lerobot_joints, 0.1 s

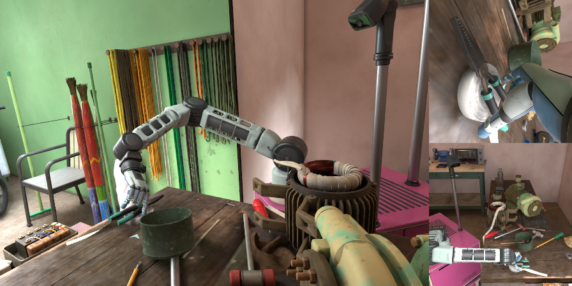R joints -144 -65 -100 95 -25 50 -107, 896 158 34, 39 34 -86, -66 75 0, 61, tips 12 -10 103, 12 89 104, 5 37 63, -8 34 55, -18 33 50. Camera 780 979 419, -18 -95 -24, -98 20 -7
{"j1.pos": -143.9, "j2.pos": -64.9, "j3.pos": -99.5, "j4.pos": 94.5, "j5.pos": -24.6, "j6.pos": 49.5, "j7.pos": -107.1, "grip.pos": 75, "thumb_x.pos": 12.4, "thumb_y.pos": -10.3, "thumb_z.pos": 103.3, "index_x.pos": 12.5, "index_y.pos": 89.2, "index_z.pos": 103.5, "middle_x.pos": 5.3, "middle_y.pos": 36.8, "middle_z.pos": 62.7, "ring_x.pos": -8.4, "ring_y.pos": 33.5, "ring_z.pos": 55.4, "little_x.pos": -18.0, "little_y.pos": 33.1, "little_z.pos": 49.7}

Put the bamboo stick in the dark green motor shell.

{"j1.pos": -144.1, "j2.pos": -64.1, "j3.pos": -98.9, "j4.pos": 93.7, "j5.pos": -24.1, "j6.pos": 50.9, "j7.pos": -106.5, "grip.pos": 59, "thumb_x.pos": 12.5, "thumb_y.pos": -1.3, "thumb_z.pos": 103.3, "index_x.pos": 12.5, "index_y.pos": 75.2, "index_z.pos": 98.5, "middle_x.pos": 5.3, "middle_y.pos": 36.8, "middle_z.pos": 62.8, "ring_x.pos": -8.4, "ring_y.pos": 33.6, "ring_z.pos": 55.6, "little_x.pos": -17.7, "little_y.pos": 33.3, "little_z.pos": 49.4}
